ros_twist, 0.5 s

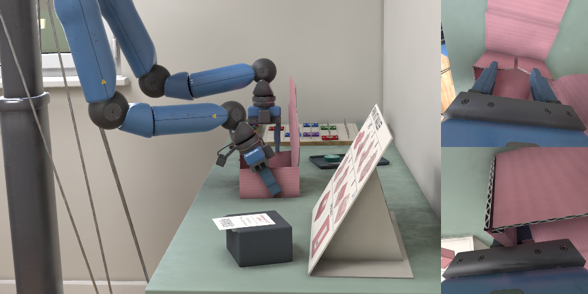R 543 -82 27, 47 0 -88, 1 100 0, 14. L 530 151 86, -1 -6 -100, 100 -1 -1, 62. Base. Camera 433 -1920 517, -1 98 -20, 100 1 -4

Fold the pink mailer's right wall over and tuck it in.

right_twist: {linear: {x: -0.001, y: 0.000, z: 0.004}, angular: {x: 0.00, y: 0.01, z: -0.01}}
right_gripper: {position: 0.032}
left_twist: {linear: {x: 0.000, y: 0.000, z: 0.000}, angular: {x: 0.00, y: 0.00, z: 0.00}}
left_gripper: {position: 0.063}
cmd_vel: {linear: {x: 0.000, y: 0.000}, angular: {z: 0.000}}
